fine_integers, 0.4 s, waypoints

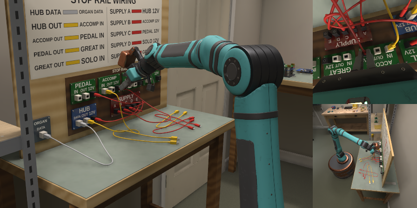R 780 -402 1039, 77 -7 -63, 9 100 0, 10. Base. Camera -80 788 1374, 49 -83 -27, -86 -51 1
77957,-40164,103929,986,22546,-444,1011,0,0,0

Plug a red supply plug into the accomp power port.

77785,-40266,103929,992,22560,-431,0,29,-4,5
